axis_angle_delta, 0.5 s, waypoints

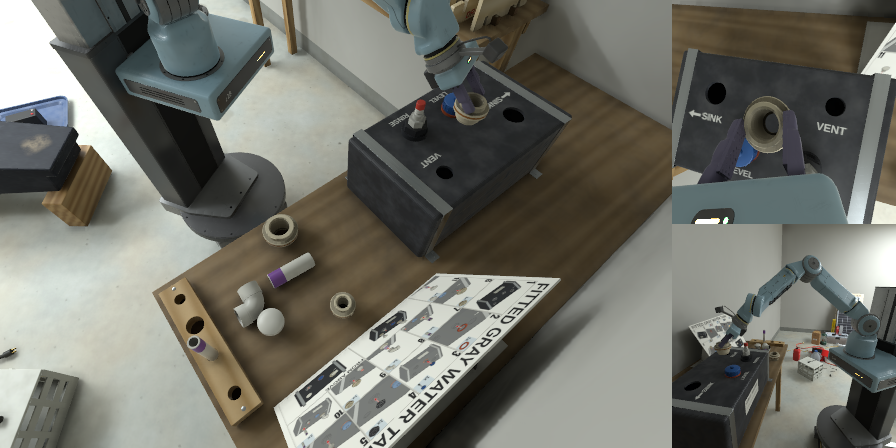R 760 -65 272, 66 -10 -74, -15 -99 0, 43. Camera 732 -648 729, -20 47 -86, 93 37 -1

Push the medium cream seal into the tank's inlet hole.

position: 4.0 7.4 -3.1; rotation: -0.02 -0.24 0.97 4.0; gripper: 4.3
